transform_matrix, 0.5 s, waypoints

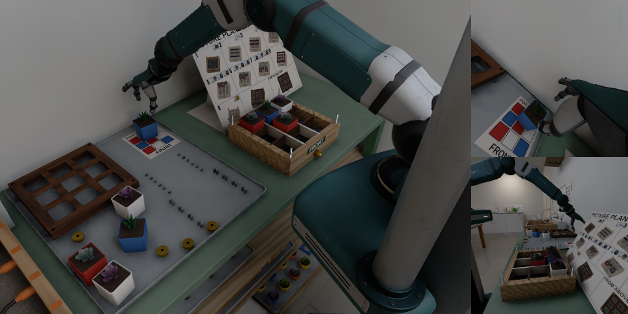R 749 277 127, 2 2 -100, 94 34 3, 83, tips 15 28 124, 27 143 97, 4 110 125. Base. Camera -211 479 730, 68 -35 -65, -46 -89 -1
matrix: -0.338 0.941 0.020 0.749 0.941 0.337 0.020 0.277 0.012 0.025 -1.000 0.127; gripper: 0.083; thumb: 0.015 0.028 0.124; index: 0.027 0.143 0.097; middle: 0.004 0.110 0.125
base: 0.000 0.000 0.000

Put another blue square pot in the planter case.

matrix: -0.290 0.957 0.022 0.753 0.956 0.288 0.065 0.286 0.055 0.040 -0.998 0.072; thumb: 0.015 0.029 0.124; index: 0.027 0.144 0.097
